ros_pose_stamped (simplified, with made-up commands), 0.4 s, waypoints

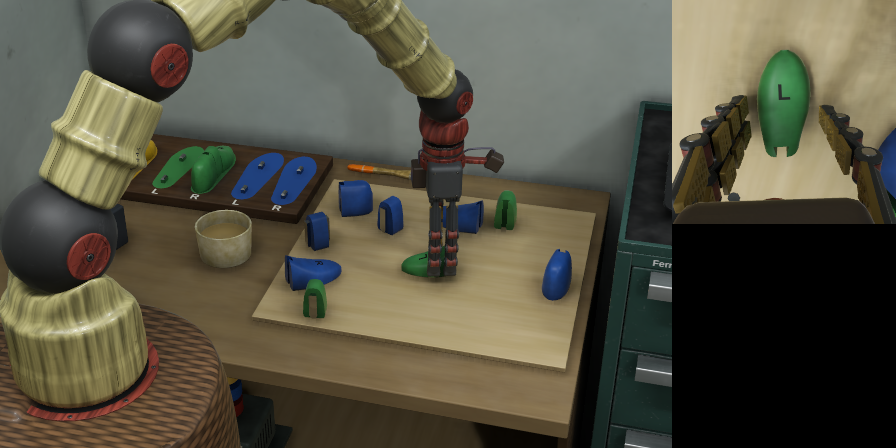R 602 -327 824, 0 0 -100, 95 31 0, 67. Base. Camera -886 -600 1822, 81 24 -53, 27 -96 -2
pose: {position: {x: 0.6024, y: -0.3274, z: 0.8236}, orientation: {x: -0.589, y: -0.808, z: -0.001, w: 0.002}}
gripper: {position: 0.0673}
base: {forward: 0.0000, left: 0.0000, turn_left: 0.000}

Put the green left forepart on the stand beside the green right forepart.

pose: {position: {x: 0.6026, y: -0.3271, z: 0.8156}, orientation: {x: -0.589, y: -0.808, z: -0.001, w: 0.000}}
base: {forward: 0.0000, left: 0.0002, turn_left: 0.000}
